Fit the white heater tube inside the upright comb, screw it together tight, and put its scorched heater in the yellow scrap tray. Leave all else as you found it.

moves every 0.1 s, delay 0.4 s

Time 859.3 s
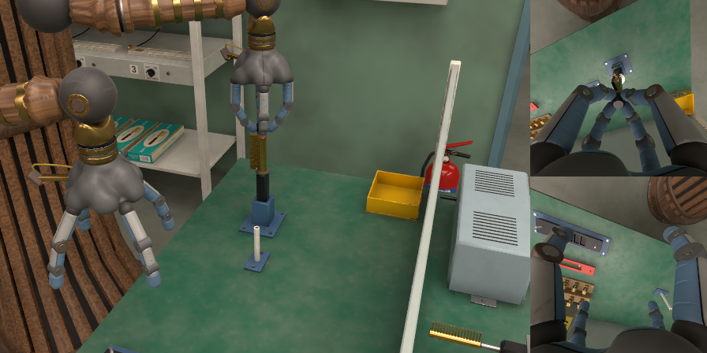C531 R436648435500600500570500571196t500390679i609500679m500609679r391500679e334584452 L499633529500600500483500599018t500519678i520500678m500481678r482500678e396560515

L500498502500448500500e511471486
L500498501500449500500
L500498501500449500500
L500498502500449500500e512474491
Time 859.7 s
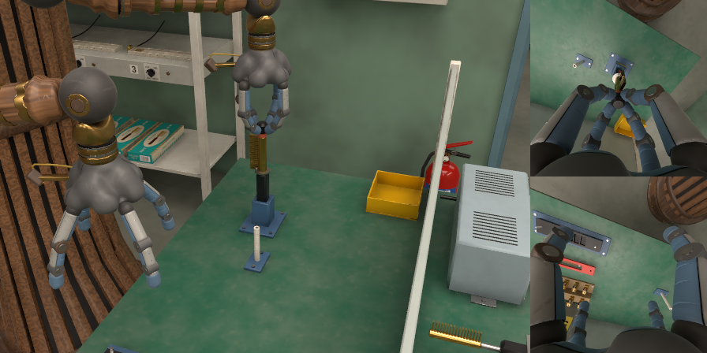C531 R436647435500600500570500571196t500390679i609500679m500609679r391500679e334584453 L499633529500600500423500564018t500519678i520500678m500481678r482500678e398546507

L500498502500448500500
L500498502500449500500e514475493
L500499501500450500500
L500499501500452500500
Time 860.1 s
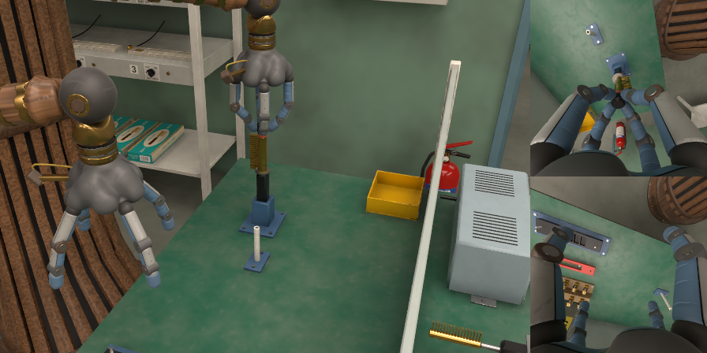C531 R436648435500600500570500571196t500390679i609500679m500609679r391500679e333584453 L499633529500600500400500492018t500519678i520500678m500481678r482500678e402535502

L499498501500456500500e512480496
L500498501500466500500
L500498502500483500500
hold
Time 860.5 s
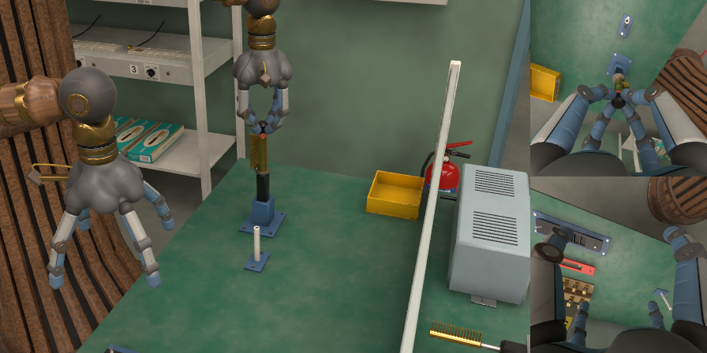C531 R436648435500600500570500571196t500390679i609500679m500609679r391500679e333584453 L499633529500600500442500419018t500519678i520500678m500481678r482500678e407523498

hold
hold
hold
hold
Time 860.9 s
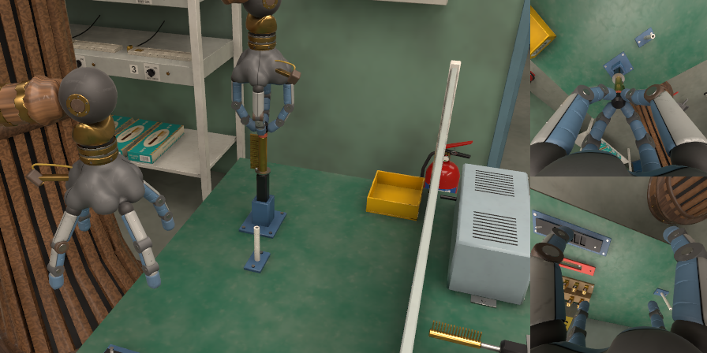C531 R436648435500600500570500571196t500390679i609500679m500609679r391500679e333584453 L499633529500600500487500401018t500519678i520500678m500481678r482500678e411517497

L500498501
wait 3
Lt500491495i485500492m500514492r515500492
L500498502500502500500t500499499i498500499m500502499r502500499
L500498502500506500500t500501500i501500500m500499500r499500500
L500499502500512500500t500501500i501500500m500499500r499500500
L500499502500525500500t500501499i501500499m500499499r499500499
